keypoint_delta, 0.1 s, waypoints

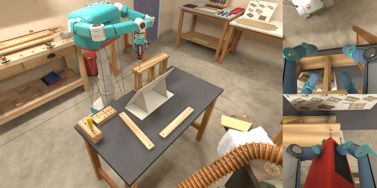R -5 636 1233, 0 100 2, -100 0 0, 35, tips 0 -22 122, 22 0 121, 0 26 122, -26 0 122. L -3 752 1511, -1 100 -1, 12 1 99, 56, tips 0 35 123, 34 0 123, 0 -35 123, -35 0 123. Base. Camera 1033, 0 65 76, 100 -1 0

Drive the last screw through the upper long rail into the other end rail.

R501516499481501499509500499t500534477i458501466m500455465r545501464 L502500499499501504497500495t500500499i500500500m500500500r500500500 B500500499
